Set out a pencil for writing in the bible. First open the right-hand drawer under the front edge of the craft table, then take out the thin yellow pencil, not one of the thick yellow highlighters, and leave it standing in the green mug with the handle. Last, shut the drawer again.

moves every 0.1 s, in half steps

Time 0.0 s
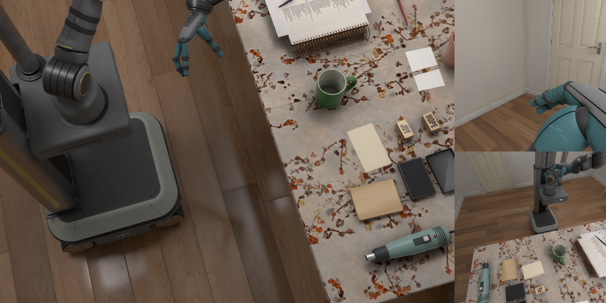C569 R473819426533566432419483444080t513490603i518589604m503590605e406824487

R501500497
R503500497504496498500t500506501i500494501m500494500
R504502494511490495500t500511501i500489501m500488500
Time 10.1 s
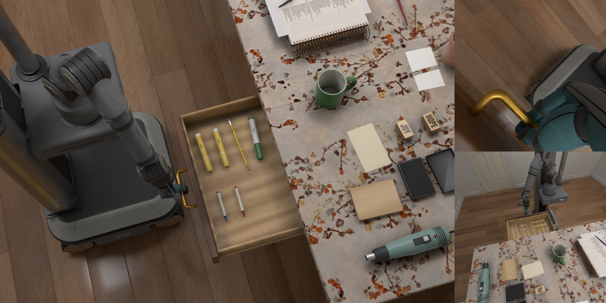C569 R453924382569570519433572481000t513539602i518542604m505539602e409808415

hold
hold
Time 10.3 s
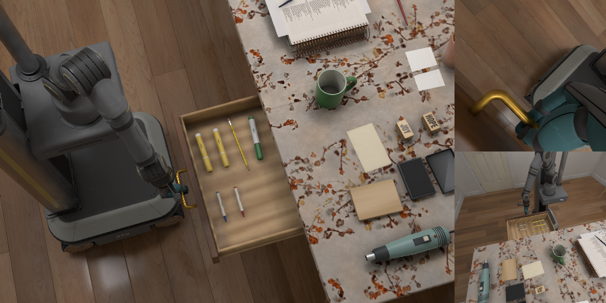C569 R453924382569570519433572481000t513539602i518542604m505539602e409808415

Rt504526484i498480489
R499496498t502514493i499490495m500497498
Rt500499500i500499500m500501500
R497496499i500501500
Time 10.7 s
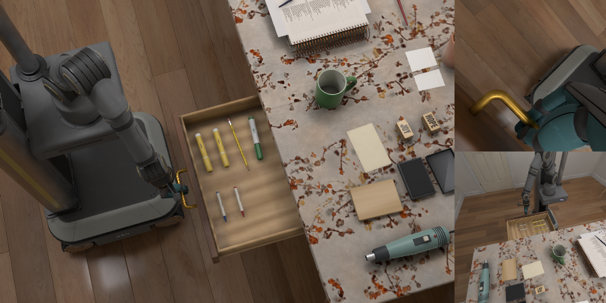C569 R453924382569570519433572481000t514539602i519544605m505539602e409808415

R497496499t500498500i499501499m500502500
R497496499t500498500i499501499m500502500
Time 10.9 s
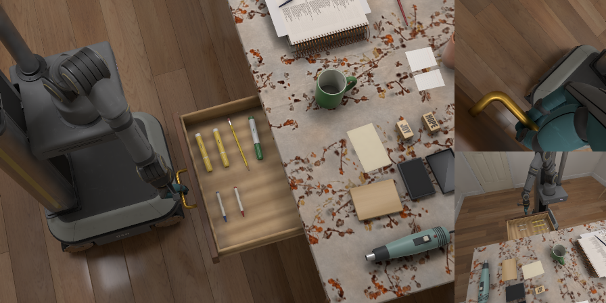C569 R453923382569570519433572481000t514537602i519545605m505540602e409808416

R497494499t499497500i499502499m501504500
R490486497499500503500t499489501i500509500m500511501
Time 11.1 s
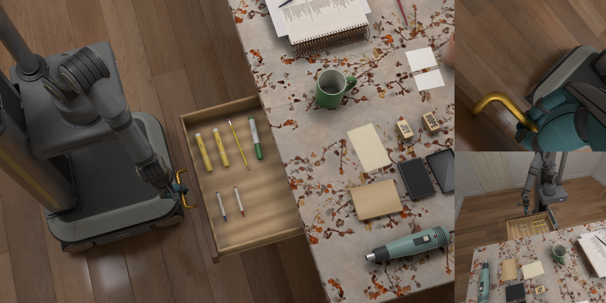C569 R452923382569570519433572481000t514536602i518546605m505542602e409807416

R485474495497500508500t499486502i500512501m500515503
R482452494493498520500t499488502m499514502
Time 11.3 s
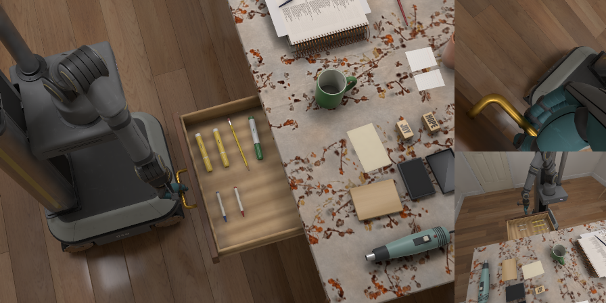C569 R452922381569570519433571481005t513531603i518550604m506548604e408807417

R485434495489494531500t500492501m499512501
R490422497485494538500m498508500
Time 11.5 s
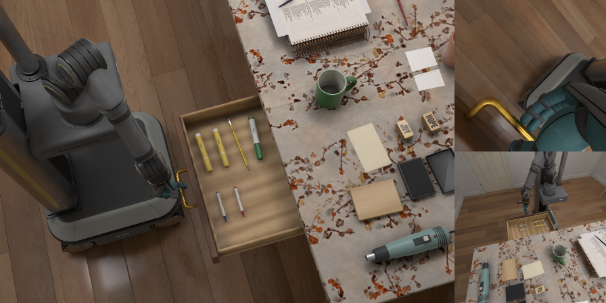C569 R450917381563576518428565479023t513523604i518558605m505559605e407805421

R496420500483492544500m498502500
R503422501481488542500m499497500
